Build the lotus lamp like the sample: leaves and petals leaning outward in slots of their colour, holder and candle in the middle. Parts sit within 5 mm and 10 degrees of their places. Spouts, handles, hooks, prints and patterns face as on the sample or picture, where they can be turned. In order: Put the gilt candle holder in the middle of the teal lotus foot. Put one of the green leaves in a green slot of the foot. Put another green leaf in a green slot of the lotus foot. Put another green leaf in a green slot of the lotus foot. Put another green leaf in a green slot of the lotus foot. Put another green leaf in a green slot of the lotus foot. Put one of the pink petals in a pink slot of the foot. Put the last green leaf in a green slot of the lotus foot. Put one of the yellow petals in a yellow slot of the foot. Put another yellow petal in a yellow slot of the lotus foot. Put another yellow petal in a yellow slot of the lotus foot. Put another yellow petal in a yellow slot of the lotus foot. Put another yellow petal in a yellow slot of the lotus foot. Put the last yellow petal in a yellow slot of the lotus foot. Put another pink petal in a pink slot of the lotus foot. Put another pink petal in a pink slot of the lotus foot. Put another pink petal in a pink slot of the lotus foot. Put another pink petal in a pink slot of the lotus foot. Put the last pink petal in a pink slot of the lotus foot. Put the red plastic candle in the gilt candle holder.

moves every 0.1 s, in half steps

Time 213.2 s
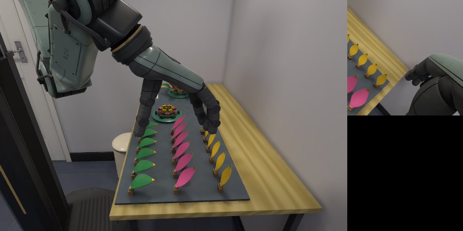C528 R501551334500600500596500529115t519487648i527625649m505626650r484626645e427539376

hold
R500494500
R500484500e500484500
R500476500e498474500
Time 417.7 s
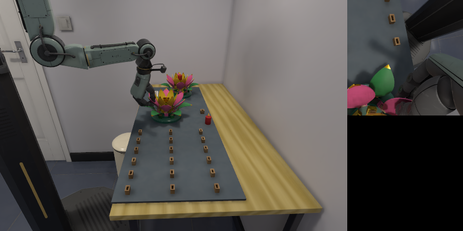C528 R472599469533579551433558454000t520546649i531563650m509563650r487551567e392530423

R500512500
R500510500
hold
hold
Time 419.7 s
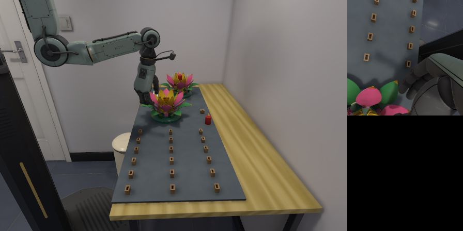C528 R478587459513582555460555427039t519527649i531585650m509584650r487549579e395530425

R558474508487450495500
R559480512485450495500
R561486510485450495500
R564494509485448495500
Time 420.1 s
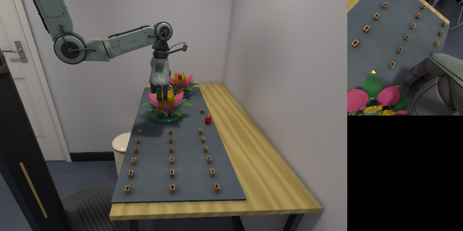C528 R490583461496588547493547412039t519527649i531585650m509585650r487549580e409529430

R564500507483448494500
R564502505483448494500
R563504503483446493500
R561508502484446491500
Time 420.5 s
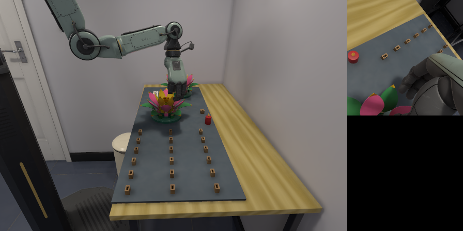C528 R504584461483594531532535412039t519527649i531585650m509585650r487549580e420527435

R561510502484448489500
R561510502486448487500
R559510502489446485500
R558512504489446485500
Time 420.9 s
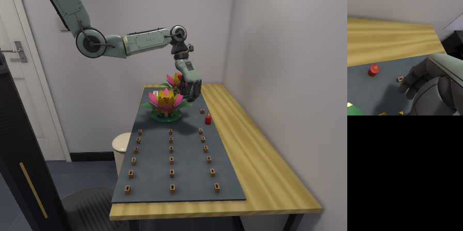C528 R517586461482597514568523430039t519527649i531585650m509585650r487549580e424525437

R556516503489446484500
R556518505492446480500
R556520505494448478500
R554522505496448479500
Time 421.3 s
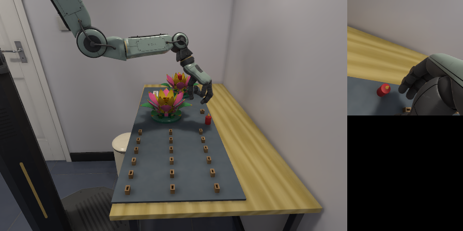C528 R530591461491600501592508462039t519527649i531585650m509585650r487549580e425525437

R552526504498448479500
R551530502500450480500
R544534503501456484500
R535538501503466486500
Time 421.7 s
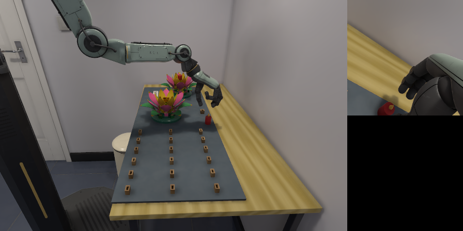C528 R541597462503600498600497497039t519527649i531585650m509585650r487549580e428524435

R520536500504480491500
R508532500503492495500
R502518500
R498506500500500498500
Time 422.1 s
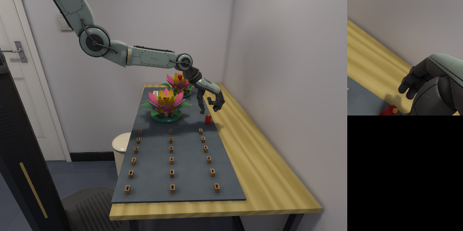C528 R543603462506600500600494504039t519527649i531585650m509585650r487549580e430524434

hold
R500500500
R500502500
R500516498
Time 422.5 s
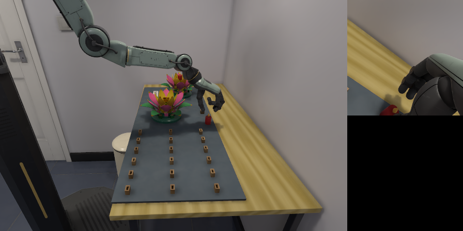C528 R543603462507600500600493504039t519527649i531585650m509585650r487549580e430524434

R498530498
R497542495
R497546495
R498540498
